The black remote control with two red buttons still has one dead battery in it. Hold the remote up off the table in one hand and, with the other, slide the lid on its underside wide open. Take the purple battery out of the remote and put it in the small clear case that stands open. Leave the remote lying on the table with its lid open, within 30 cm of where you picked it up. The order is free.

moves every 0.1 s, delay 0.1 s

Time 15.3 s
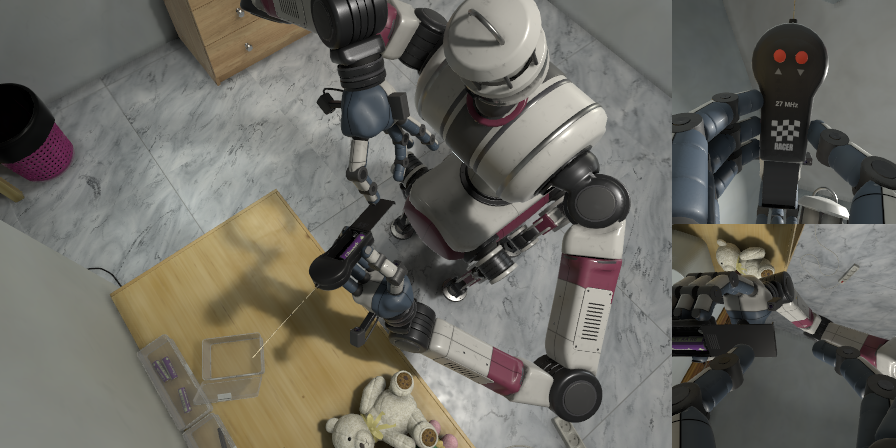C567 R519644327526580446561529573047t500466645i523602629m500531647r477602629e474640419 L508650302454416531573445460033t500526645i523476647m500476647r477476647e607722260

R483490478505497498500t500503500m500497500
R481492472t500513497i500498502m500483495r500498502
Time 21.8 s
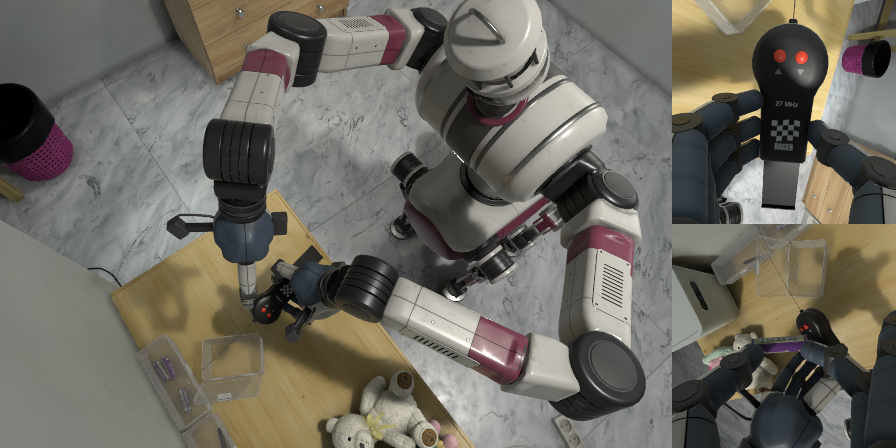C567 R466666293486591460472535589029t500474645i523584643m500521647r477584643e484646388 L482697298449584517435449556033t500526645i523476647m500476647r477476647e586657261

R474555475510476525500 L537526459483496476500
R475555476512476524500 L533536464486496479500
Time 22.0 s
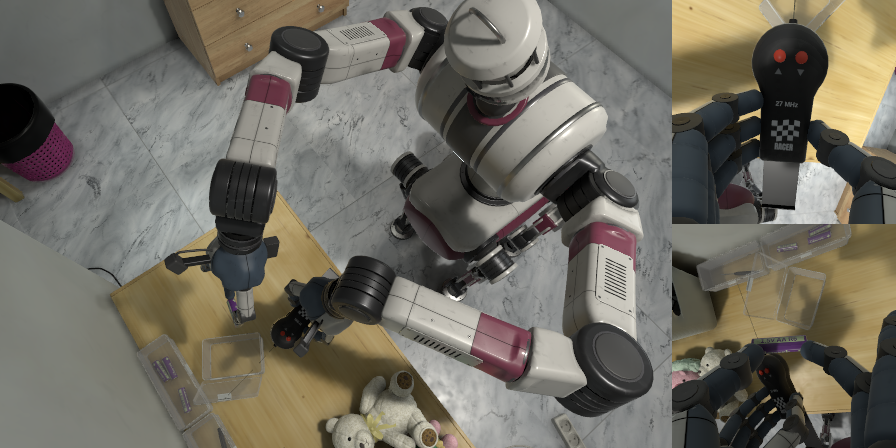C567 R460677288476590463452522585029t500474645i523584643m500521647r477584643e485650384 L491701288466594504426471561033t500526645i523476647m500476647r477476647e586653262

R477554478512478522500 L525545474490497485500
R479551479511480520500 L516550484493498490500
